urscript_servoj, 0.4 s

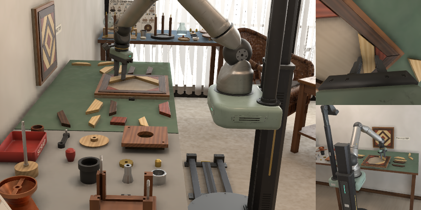R joints -10 40 -42 105 36 44 85, 528 -195 38, 6 -6 -100, 71 -70 9, 38. Torso joints 453. Base. Camera 370 1724 569, -1 -94 -33, -100 0 3
servoj([-0.1829, 0.7010, -0.7347, 1.8343, 0.6284, 0.7607, 1.4861])
rq_move(166)
set_torso([0.453])
set_base([0.000, 0.000, 0.0000])

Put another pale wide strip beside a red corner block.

servoj([-0.1772, 0.7062, -0.7300, 1.8332, 0.6345, 0.7531, 1.4814])
rq_move(131)
set_base([0.000, 0.000, 0.0001])
